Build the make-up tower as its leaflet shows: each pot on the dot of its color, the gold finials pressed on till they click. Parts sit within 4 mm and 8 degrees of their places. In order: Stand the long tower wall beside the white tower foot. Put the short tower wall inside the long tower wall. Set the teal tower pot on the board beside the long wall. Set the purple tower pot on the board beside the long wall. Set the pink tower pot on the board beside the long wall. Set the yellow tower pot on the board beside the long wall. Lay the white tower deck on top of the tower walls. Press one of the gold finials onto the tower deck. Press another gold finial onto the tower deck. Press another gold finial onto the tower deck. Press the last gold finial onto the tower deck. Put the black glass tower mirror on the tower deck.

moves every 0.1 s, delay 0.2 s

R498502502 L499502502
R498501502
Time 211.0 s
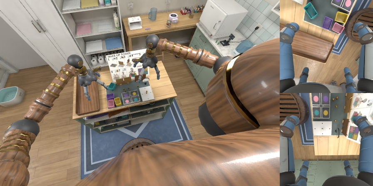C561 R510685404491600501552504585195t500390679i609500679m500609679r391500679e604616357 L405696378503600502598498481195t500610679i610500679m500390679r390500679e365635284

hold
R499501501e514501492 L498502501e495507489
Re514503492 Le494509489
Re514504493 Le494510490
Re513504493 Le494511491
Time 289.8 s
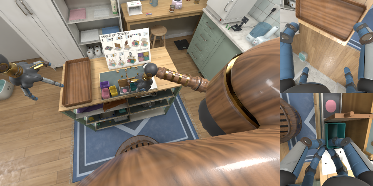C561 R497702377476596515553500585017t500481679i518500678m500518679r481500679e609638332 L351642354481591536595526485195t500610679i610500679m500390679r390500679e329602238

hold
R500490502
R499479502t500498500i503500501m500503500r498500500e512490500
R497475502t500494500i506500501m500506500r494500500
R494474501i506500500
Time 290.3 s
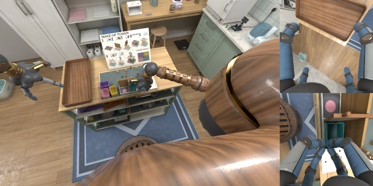C561 R497697377475596515553500585018t500481679i519500679m500519679r481500679e609637334 L351642354481591536595526485195t500610679i610500679m500390679r390500679e329602238

R486468502
R478463502e490493519
R470465503499500499500e480492528
R465470505499500498500e470495530
R461478506498500496500e459502527
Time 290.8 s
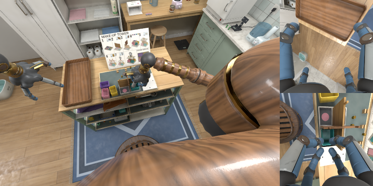C561 R488678377476596515553501585029t500476679i525500679m500524679r475500679e601633346 L351642354481591536595526485195t500610679i610500679m500390679r390500679e329602239

R460486507497500495500e455499528
R459494508496499494500e456490531
R458500510495499493500e458473539
R456504510495500493500e458457544
R454507511495500492500e453453541
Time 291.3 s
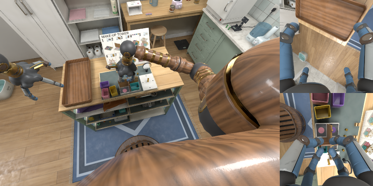C561 R466671380486599507553501585029t500475679i525500679m500524679r475500679e574627366 L351642354481591536595526485195t500610679i610500679m500390679r390500679e329602238

R452510511495500491500e444467528
R450514512494500491500e439482515
R449516512494500491500e438488506
R450518513494500492500e437488501
R452519513495499492500
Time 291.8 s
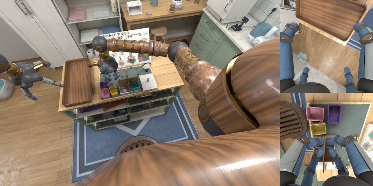C561 R440675385504600496553501585029t500475679i525500679m500524679r475500679e539611380 L351642354481591536595526485195t500610679i610500679m500390679r390500679e329601238

R454520513496499493500
R457520512497500495500
R466519510499500497500
R476517508
R487516506
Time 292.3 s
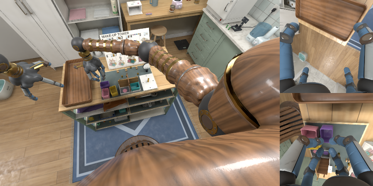C561 R418685390517598487553502585029t500475679i525500679m500524679r475500679e503606373 L352642354481591536595526485195t500610679i610500679m500390679r390500679e330601238

R496515505
R500511504
R500506504500500500500
hold
R498502502
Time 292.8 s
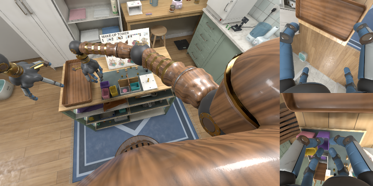C561 R415689391517598488553501585029t500475679i525500679m500524679r475500679e498607370 L352642354481591536595526485195t500610679i610500679m500390679r390500679e330601238

R498504502e512498507
R499512503
R499522503
R499529502
R498529503t500504500i498500500m500497500r503500500
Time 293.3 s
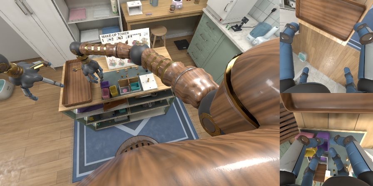C561 R415694391517598488553501585029t500475679i525500679m500524679r475500679e497608369 L352642354481591536595526485195t500610679i610500679m500390679r390500679e330602238

R498525503t500506500i496500500m500495500r506500500
R498519503i496500500m500495500
R498511503t500506499i495500500m500494499r506500499
Rt500506499i495500500m500494499r506500499
Rt500505500i495500500m500495500r506500500
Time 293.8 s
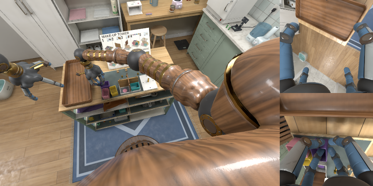C561 R415704391517598488553501585018t500482679i521500679m500519679r481500679e494612365 L352642354481591536595526485195t500610679i610500679m500390679r390500679e330602238

Rt500505500i495500500m500495500
Rt500499500i495500500m500498500r505500500
Ri495500500m500500499r501500500
Rt500499499i495500500m500501499r500500499
Ri494500500
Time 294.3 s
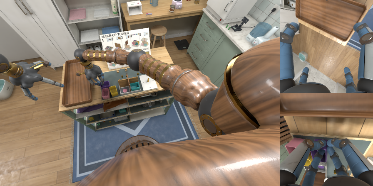C561 R415704391517598488553501585011t500485679i514500679m500516679r486500680e494612365 L352642354481591536595526485195t500610679i610500679m500390679r390500679e330602238

Ri494500500
Ri498500499r502500499
Rt500504498i494500495m500494497r509500496
Rt500508496i489500492m500488494r514500493
Rt500510495i485500490m500486492r517500490
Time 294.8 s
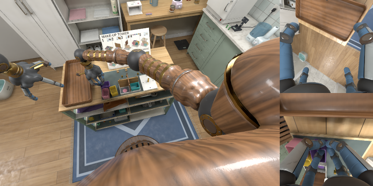C561 R415704391517598488553501585011t500485678i510500679m500516678r485500679e494612365 L352642354481591536595526485195t500610679i610500679m500390679r390500679e330602238

Rt500508495
Rr515500491
Rt500505497i488500493m500491495r513500493
R499502502t500504498i491500495m500493497r510500495
R499497503
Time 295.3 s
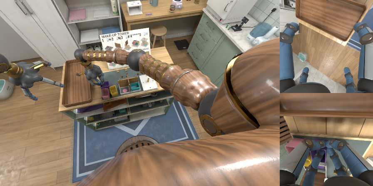C561 R415704391517598488553501585006t500487677i510500678m500513677r487500679e494612365 L352642354481591536595526485195t500610679i610500679m500390679r390500679e330602238

R501493504i490500494r511500494
R506492509499500499500m500493496e519494514
R514493514498499497500
R523493520496498493500
R530493523495497490500t500505497i489500494m501492495r512500493
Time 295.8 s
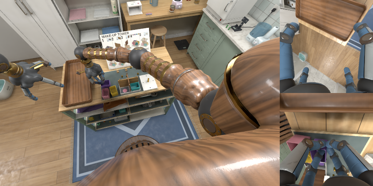C561 R418700394519597487552501585007t500487678i510500678m500513677r486500679e497610368 L352642354481591536595526485195t500610679i610500679m500390679r390500679e330602238

R534494520495497490500t500506497i488500493m501491495r513500493
R538495513496497492500t500507496i487500492m501490494r514500492e536498518
R542497506i486500491m500489493r515500491e554503524
R542498500t500507496i486500492e564507523
R534501497
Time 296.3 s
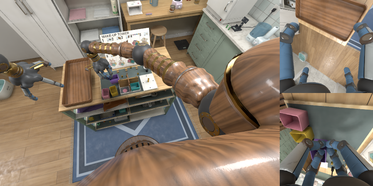C561 R439696400533593482548500588006t500487677i510500678m500513677r487500679e506608373 L352642354481591536595526485195t500610679i610500679m500390679r390500679e330602238

R523503497499500499500
R512507497
R505511498
hold
R500504503
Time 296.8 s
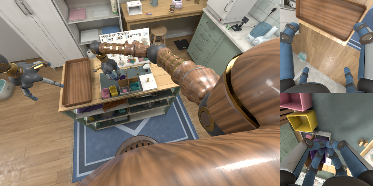C561 R451697398533593482548500588006t500487677i510500678m500513677r487500679e520612376 L351642354481591536595526485195t500610679i610500679m500390679r390500679e329602238

R500502503
hold
hold
R500504502498502502500
R501507502496503505500
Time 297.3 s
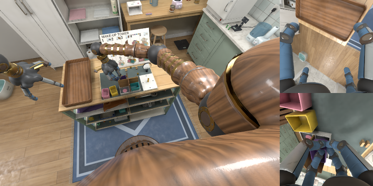C561 R451697398533593482548500588006t500487677i510500678m500513677r487500679e520612376 L351642354481591536595526485195t500610679i610500679m500390679r390500679e329602238

R501508503
R500508503498500501500
R497506503
R495504504500500500500
R495503505
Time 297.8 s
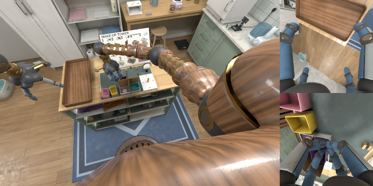C561 R451700398529593477550506586006t500487677i510500678m500513677r487500679e521614375 L351642354481591536595526485195t500610679i610500679m500390679r390500679e329602238

R497503504501500501500
R499502502502500503500m501490495
R501503501503500505500
R503503501504500506500
R503503499505500506500
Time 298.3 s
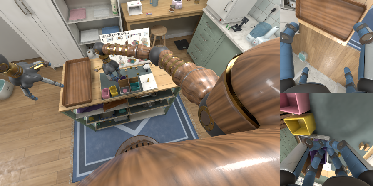C561 R451700398525595481550504586006t500487677i510500678m500513677r487500678e525615376 L351642354481591536595526485195t500610679i610500679m500390679r390500679e330602238

R503503498505500506500e536505503
R504504498503500505500
hold
hold
hold
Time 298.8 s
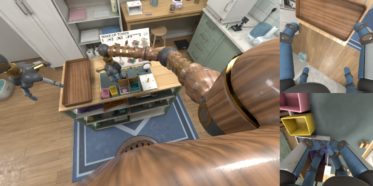C561 R452701397516598488550502587006t500487677i510500678m500513677r487500678e536618376 L351642354481591536595526485195t500610679i610500679m500390679r390500679e329602238

R499502502500500500500
hold
R500503502
R500505502
R500507502t501506497i490500494m501492495r511500494
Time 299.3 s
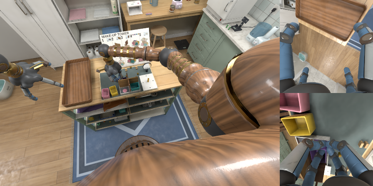C561 R452701397516598488550502587006t500487677i510500678m500513677r487500678e536618376 L351642354481591536595526485195t500610679i610500679m500390679r390500679e330602238

Rt500502499i496500498m500497498r504500498
R499503502t500499500i501500500m500501500r499500500
Rt500499500i501500500m500501500r499500500
Rt500498500i502500500m500502500r498500500
Rt500497500i503500500m500502500r498500500
Rt500498500
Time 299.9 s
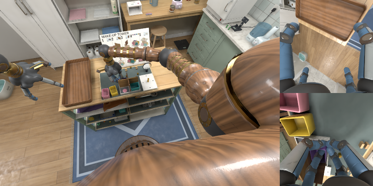C561 R452702397516598488550502587009t500485678i511500679m500514677r485500679e536618376 L351642354481591536595526485195t500610679i610500679m500390679r390500679e329602238

Rt500499500r498500500
hold
Rt500499500i505500500m500501501
Rt500499501m500502501r499500500
Rt500498501
Rm500502501
R500501502
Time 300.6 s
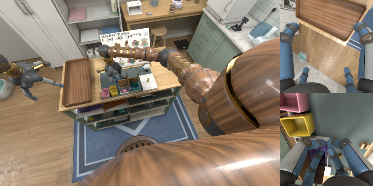C561 R452702397516598488550502587015t500483678i517500678m500517678r482500679e536618376 L351642354481591536595526485195t500610679i610500679m500390679r390500679e329602238

R500491502
R499480502500499500500t500497500i503500500m500503500r497500500
R498473502500494501500t500494500i506500500m500506500r494500500e514486509
R496472500499487501500m500506500r494500500e511481511
R491473497498480500500
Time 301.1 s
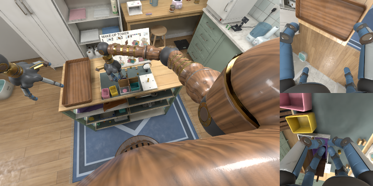C561 R451694397516598489546502589022t500479679i520500678m500520679r480500679e537615378 L351642354481591536595526485195t500610679i610500679m500390679r390500679e329602238

R486477493497475499500
R482483491497474499500
R480490488497474500500
R480497485497474500500e489488503
R481501484497474499500e487489502
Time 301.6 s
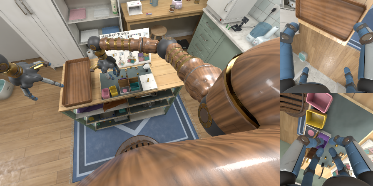C561 R444681392520598493503506600029t500476679i524500679m500524679r476500679e530606381 L351642354481591536595526485195t500610679i610500679m500390679r390500679e330602238

R481504484497474499500e485491501
R480506485497474499500
R479506486497474498500
R478507485496474498500
R476508485496475498500
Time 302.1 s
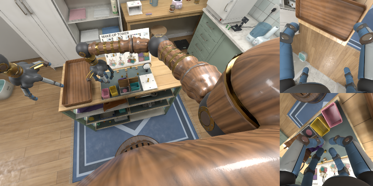C561 R433682383524597499454512588029t500476679i524500679m500525679r476500679e517602380 L351642354481591536595526485195t500610679i610500679m500390679r390500679e330602238

R475509485496477498500e477494494
R478510487497481498500e480493495
R483510491498486499500
R490511496499492500500
R496513500499497500500
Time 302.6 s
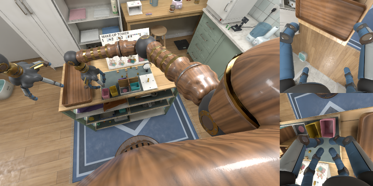C561 R422686375528596503425519563029t500476679i524500679m500525679r476500679e503601375 L352642354481591536595526485195t500610679i610500679m500390679r390500679e330601238

R499510502
hold
hold
hold
hold
R499512502
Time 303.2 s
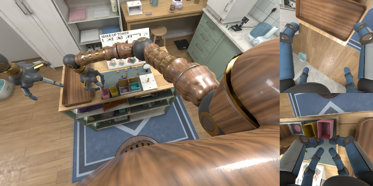C561 R421689375528596503423520560029t500476679i524500679m500525679r476500679e501602374 L352642354481591536595526485195t500610679i610500679m500390679r390500679e330601238

R499523502
R499529501
R499528502t500503500i498500500m500497500r503500500e503507498
R499525502t500505500i495500500m500495500r505500500e504504499
R499518502t500505500r505500500
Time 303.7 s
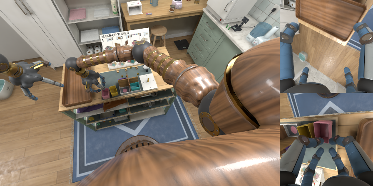C561 R421698374528596503423520561029t500476679i524500679m500525679r476500679e500607371 L352642354481591536595526485195t500610679i610500679m500390679r390500679e330601238

R500510502t500505500i495500500m500495500r505500500
Rt500505500i495500500m500495500r505500500
R499502502t500505500i495500500m500495500r505500500
Rt500505500i495500500m500494500r506500500
Rt500505500i494500500m500494500r506500500
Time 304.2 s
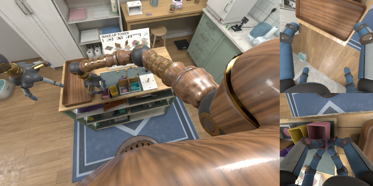C561 R421704375528596503423520561015t500483679i518500679m500518679r482500679e499609370 L352642354481591536595526485195t500610679i610500679m500390679r390500679e330602238

Rt500500499i499500499m500494499r501500499
Rm500494500
Rt500502499i496500498m500498499r505500498
Rt500508497i491500496m500495496r510500496
Rt500512495i485500493m500490493r515500493
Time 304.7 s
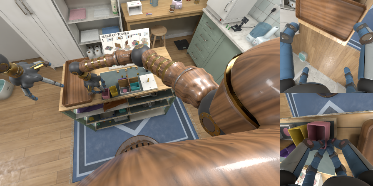C561 R421704375527596503423520561007t500484679i516500679m500511680r485500679e499609370 L352642354481591536595526485195t500610679i610500679m500390679r390500679e330602238

Rt500513493i483499491m500485491r517500490
Rt500511494r517499490
Rr516498491
Rr515497491
hold
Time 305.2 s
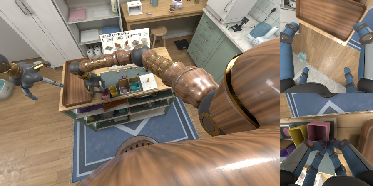C561 R421704375527596504423520561003t500488679i513501679m500510679r488502679e499609370 L352642354481591536595526485195t500610679i610500679m500390679r390500679e330602238

hold
R498493501500497500500
R498483499499493501500
R498474497498486501500
R501470494498480502500e516479517
R507471492498476502500i484498491m501487492r515496491e522478519
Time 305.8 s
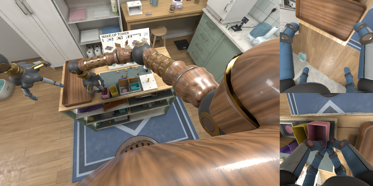C561 R420697374526596506416519551003t500487679i513501679m500510678r488501679e501606372 L352642354481591536595526485195t500610679i610500679m500390679r390500679e330602238

R514475491497474501500e526479519
R520481490497474501500e529481518
R524486491498473500500
R526491492499473500500
R527494493499474499500
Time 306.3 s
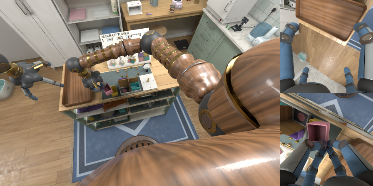C561 R428683368518597514402517504003t500487679i513501679m500510678r488501679e514596381 L352642354481591536595526485195t500610679i610500679m500390679r390500679e330602238

R527497494499474499500
R528500496500473499500e528481511
R529504496500473498500
R529507497501473497500i484497490m502488493r515495491
R529512499501474497500
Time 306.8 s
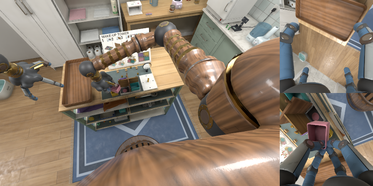C561 R443682364509597522413518455003t500487679i513501679m500510678r488501679e530589387 L351642354481591536595526485195t500610679i610500679m500390679r390500679e330602238

R529516502502474497500
R525522505502476497500e518488504
R519527508502478497500e513490503
R513527509501484498500e509496501
R507523509501491499500
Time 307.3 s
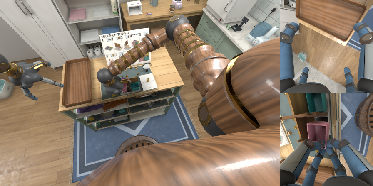C561 R457691366502596529445525420003t500487679i513501679m500510678r488501679e541585389 L351642354481591536595526485195t500610679i610500679m500390679r390500679e329602238

R503514506
R501506503500499500500i483497490m502489493r515495491
hold
hold
R500503502499501500500
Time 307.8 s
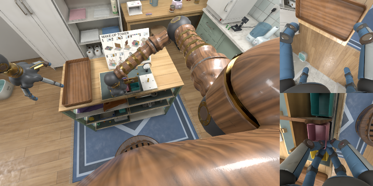C561 R459697368500595530452526416003t500487679i512500679m500510678r488501679e542586388 L351642354481591536595526485195t500610679i610500679m500390679r390500679e329602238

R500505503497501500500m502490494r515494491
R501506502
R500506501
R499504499
R498503498
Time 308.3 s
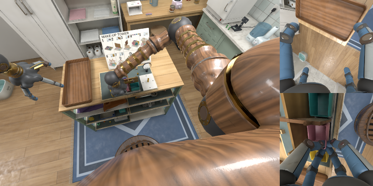C561 R459699368500596527451524416003t500487679i512500679m500510678r488500679e543587388 L351642354481591536595526485195t500610679i610500679m500390679r390500679e329602238

R498502498
R498502499
R499502500498500501500i483497489m502491495
R500502501497500501500
R501504503497500502500
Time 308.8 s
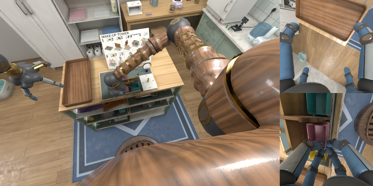C561 R458699366500596527451523416003t500487679i512500679m500510678r488500679e543588388 L351642354481591536595526485195t500610679i610500679m500390679r390500679e330602238

R501505504496500502500
R502505505496500501500
R502504505497500501500
R501503504
Rm503492495r515493491
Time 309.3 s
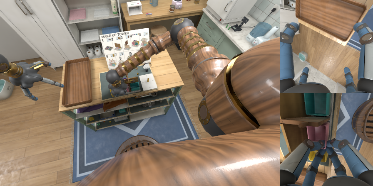C561 R459700368497598521451517415003t500487679i512500678m500510678r488500679e547588388 L351642354481591536595526485195t500610679i610500679m500390679r390500679e329602238

hold
Ri484498490m500486491r515494491
hold
R501504501499499501500i484497490m501490494
R501506501498499502500t500508496i488497493m501492496r511496494
Rt500503499i496499498m500497499r504498498
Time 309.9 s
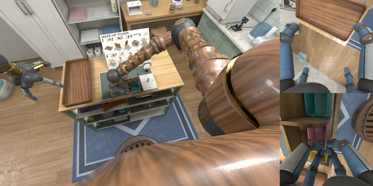C561 R459700368497598521451516414003t500487679i512500678m499509678r488500679e548589388 L351642354481591536595526485195t500610679i610500679m500390679r390500679e329602238

R500503502t500499500i501500500m500501500r499500500
Ri501500500m500501500r499500500
Rt500498499i502500499m500502499r498500499
Rt500498499i502500499m500502499r498500499
Rt500495500i505500500m500506500r495499500
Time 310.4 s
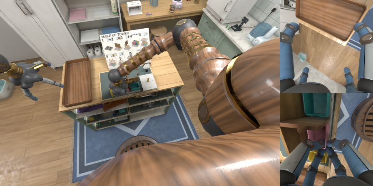C561 R459701368495598519451514414007t500485679i514501679m499511678r486501679e549589388 L351642354481591536595526485195t500610679i610500679m500390679r390500679e329602238

Rt500495500i505500501m501506501
Rt500497500i503500501
Rt500500499m501503501
Rt500501500
Rt500501500
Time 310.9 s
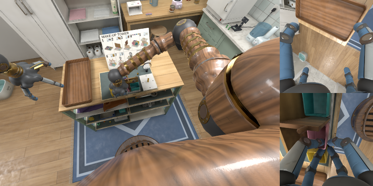C561 R459702368495598519451514414018t500481679i519501679m500518679r481500679e549589388 L351642354481591536595526485195t500610679i610500679m500390679r390500679e329602238

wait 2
R500491501
R500480501t500497500i503500500m500503500r497500500
R499475502498505500500t500494500i506499500m500506500r494500500e505480504
R497476503497512500500m500506500
R491478504496519499500
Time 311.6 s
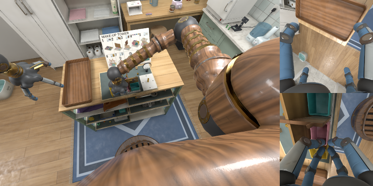C561 R459694368495598518448513415022t500479679i521500679m500520679r479500679e550585389 L351642354481591536595526485195t500610679i610500679m500390679r390500679e329602238

R486481505495523499500i502500500
R483485507495524499500
R483488509496525499500
R483490509496525498500e486499500
R484491509496525498500e485497500
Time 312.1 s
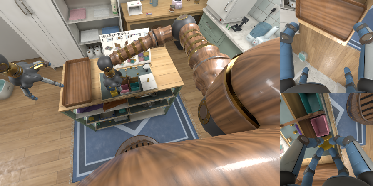C561 R452683370503599511418509443029t500475679i525500679m500524679r476500679e546586388 L351642354481591536595526485195t500610679i610500679m500390679r390500679e329602238

R484491510497525498500e486497500
R484493511498525497500
R483495511498524497500
R482498512499524497500
R481505512499525496500
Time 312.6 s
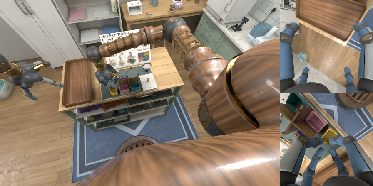C561 R443677374511599502401511487029t500475679i525500679m500524679r476500679e535588387 L351642354481591536595526485195t500610679i610500679m500390679r390500679e329602238

R482511512499525495500e479503496
R485518509500524495500e483503496
R489524507501522496500
R494525505500515497500
R498521503500508499500
